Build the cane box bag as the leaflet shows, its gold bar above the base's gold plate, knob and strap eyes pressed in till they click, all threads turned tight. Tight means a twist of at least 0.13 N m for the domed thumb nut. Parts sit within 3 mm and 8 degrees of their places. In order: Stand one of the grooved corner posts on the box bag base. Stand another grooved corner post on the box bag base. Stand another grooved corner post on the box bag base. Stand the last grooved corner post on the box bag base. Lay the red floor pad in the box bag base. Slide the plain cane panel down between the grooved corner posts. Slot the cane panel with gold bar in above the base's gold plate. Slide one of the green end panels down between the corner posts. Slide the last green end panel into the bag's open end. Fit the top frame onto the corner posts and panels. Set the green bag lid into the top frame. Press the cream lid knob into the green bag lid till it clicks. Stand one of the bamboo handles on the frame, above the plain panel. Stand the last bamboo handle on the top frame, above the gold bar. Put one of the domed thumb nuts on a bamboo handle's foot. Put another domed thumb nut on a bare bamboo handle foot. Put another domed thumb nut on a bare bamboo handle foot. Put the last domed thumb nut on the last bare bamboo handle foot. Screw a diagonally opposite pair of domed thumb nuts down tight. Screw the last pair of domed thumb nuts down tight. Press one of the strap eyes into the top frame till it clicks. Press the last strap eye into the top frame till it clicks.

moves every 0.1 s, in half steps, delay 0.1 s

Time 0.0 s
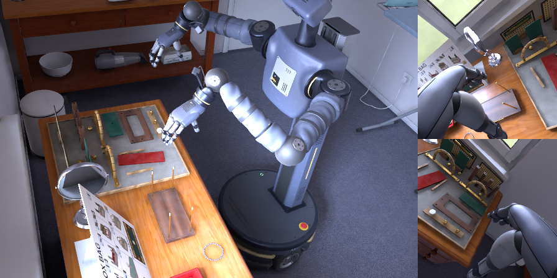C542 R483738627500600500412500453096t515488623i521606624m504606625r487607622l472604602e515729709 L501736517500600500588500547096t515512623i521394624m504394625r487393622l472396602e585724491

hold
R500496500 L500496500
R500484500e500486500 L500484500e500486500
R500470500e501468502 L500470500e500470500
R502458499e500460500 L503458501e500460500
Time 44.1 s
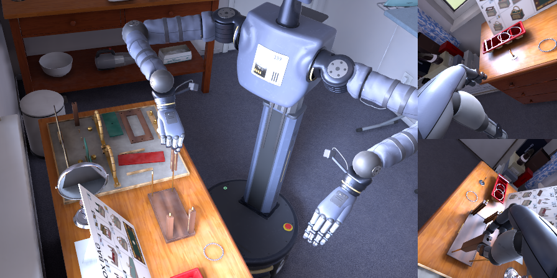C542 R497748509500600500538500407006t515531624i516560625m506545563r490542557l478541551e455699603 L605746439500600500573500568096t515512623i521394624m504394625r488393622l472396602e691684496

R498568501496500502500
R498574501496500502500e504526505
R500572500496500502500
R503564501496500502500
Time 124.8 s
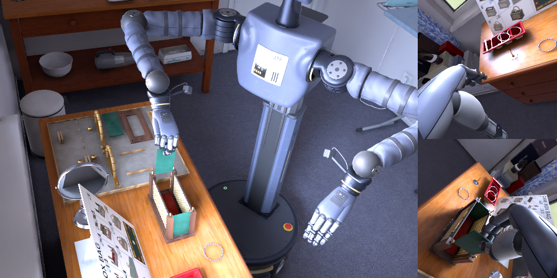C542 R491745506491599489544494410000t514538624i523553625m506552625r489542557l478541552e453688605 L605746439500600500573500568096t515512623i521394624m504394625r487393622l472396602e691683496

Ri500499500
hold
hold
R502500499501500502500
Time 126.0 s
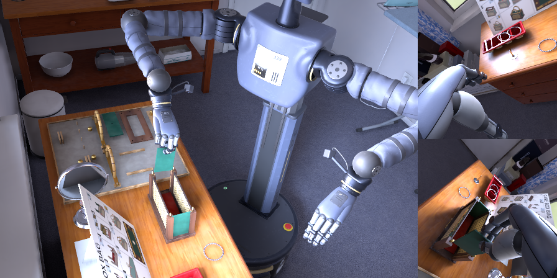C542 R491744506490599492543497410000t514538624i524554625m506552625r489542557l478541552e454687604 L605746439500600500573500568096t515512623i521394624m504394625r487393622l472396602e691683496

R500502500
R500504500
R501506502
R501506502
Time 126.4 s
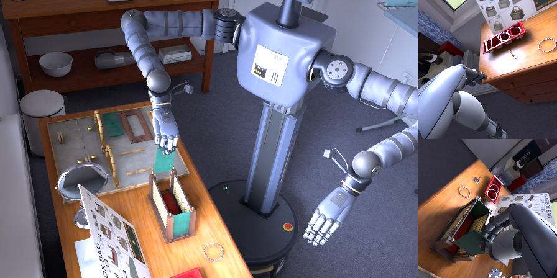C542 R491745506490599492543497410000t514538624i524554625m506552625r489542557l478541552e454687604 L605746439500600500573500568096t515512623i521394624m504394625r487393622l472396602e691683496

R500506500t501507498i499497499
R500504500
R500502500
hold
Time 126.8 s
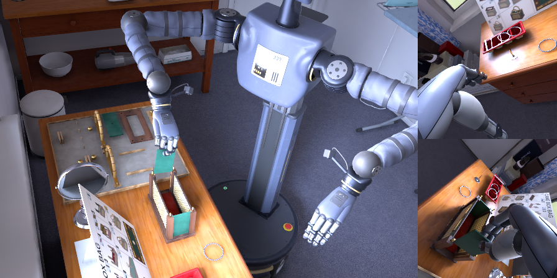C542 R491746506489599492543497410000t515538624i523554625m506552625r489542557l478541552e454688604 L605746439500600500573500568096t515512623i521394624m504394625r488393622l472396602e691683496

hold
R501500502499496498500
R501498502501492497500
R500500500501494497500
R499502498
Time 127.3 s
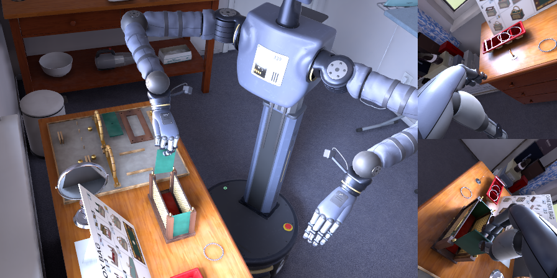C542 R491746506491599492546497411000t515538624i523554625m506552625r489542557l478541552e454688604 L605746439500600500573500568096t515512623i521394624m504394625r487393622l472396602e691683496

R497502499501500497500
R495502498502500495500
R492504497503500492500
R492504497503500492500
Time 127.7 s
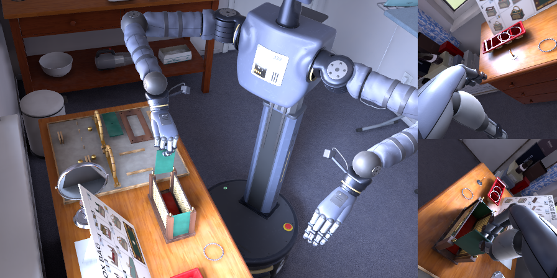C542 R490746506494600493546496412000t515538624i523554625m506552625r489542557l478541552e454689604 L605746439500600500573500568096t515512623i521394624m504394625r487393622l472396602e691683496

R493502499502500495500
R497500499
hold
hold
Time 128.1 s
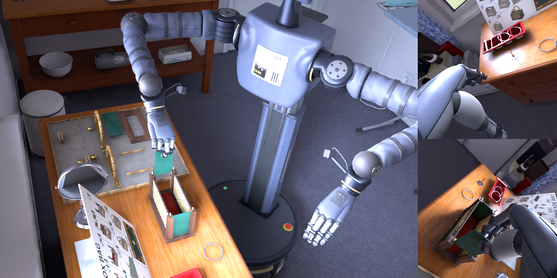C542 R489747505497600494546496412000t515538624i523554625m506552625r489542557l478541552e454689603 L605746439500600500573500568096t515512623i521394624m504394625r487393622l472396602e691683496

R498520501501500497500e500504500
R496544500e501514497
R497562499501500497500e502524495
R499568498e503530492
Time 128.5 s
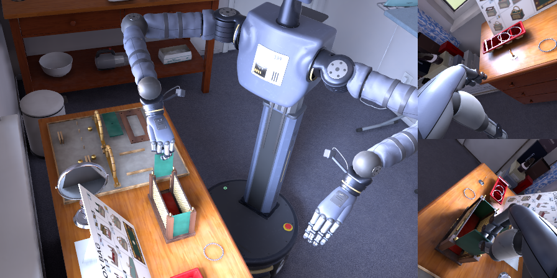C542 R489753505499600495546496412000t515538624i523554625m506552625r489542557l478541552e454692602 L605746439500600500573500568096t515512623i521394624m504394625r487393622l472396602e690683496

R500572500e504530489
R501570502
R501560502
R498546501
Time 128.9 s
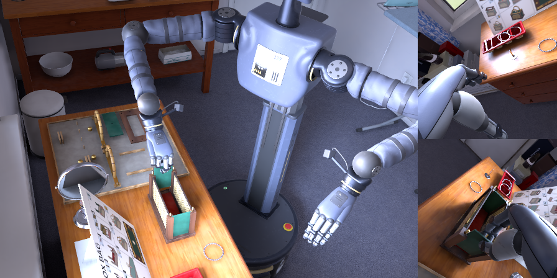C542 R489768505499600495546496412000t515538624i523554625m506552625r489542557l478541552e455699601 L605746439500600500573500568096t515512623i521394624m504394625r487393622l472396602e691683496

R498526501
hold
hold
hold
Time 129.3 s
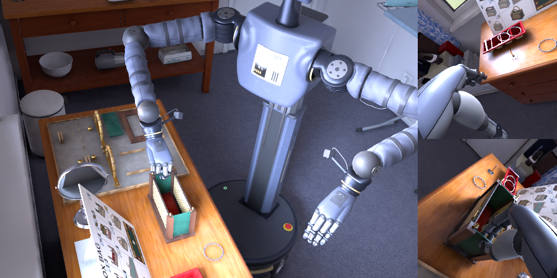C542 R489773505499600495546496412000t515538624i523554625m506552625r489542557l478541552e455701600 L605746439500600500573500568096t515512623i521394624m504394625r487393622l472396602e691683496

R500500500t500503499i500499500m500498499
Rt499500500i500499500m500499500
Rt500498500i500501500m500502500
Rt500497500i500503500m500503500
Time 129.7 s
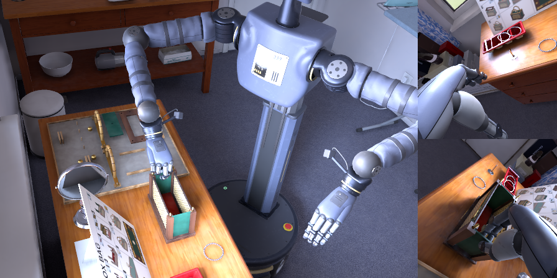C542 R489773505499600495546496412002t515536625i523554626m506552625r489542557l478541552e455701600 L605746439500600500573500568096t515512623i521394624m504394625r487393622l472396602e691683496

Rt500497500i500505500m500504500
Rt500493500i500509500m500510500r500500502l500500501
Ri500509500m500510500r500500503l501498503
Ri500506500r500500504l500499503
